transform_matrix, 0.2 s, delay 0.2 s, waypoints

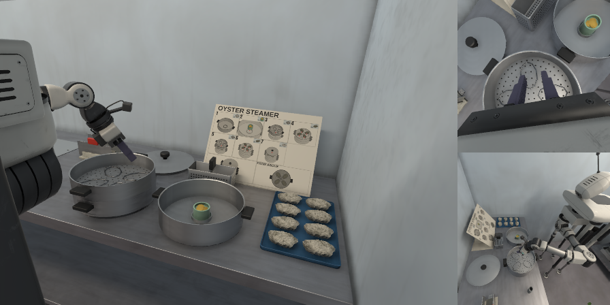R 667 128 156, 41 -33 -85, -64 -77 -1, 31. Base. Camera 21 -374 483, 89 25 -37, 29 -95 6
matrix: 0.649 -0.643 0.406 0.667 -0.550 -0.766 -0.334 0.128 0.526 -0.007 -0.851 0.156; gripper: 0.031
base: 0.000 0.000 0.000

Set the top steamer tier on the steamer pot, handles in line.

matrix: 0.814 -0.396 0.425 0.674 -0.357 -0.918 -0.171 0.238 0.458 -0.013 -0.889 0.156
base: -0.001 0.000 0.000
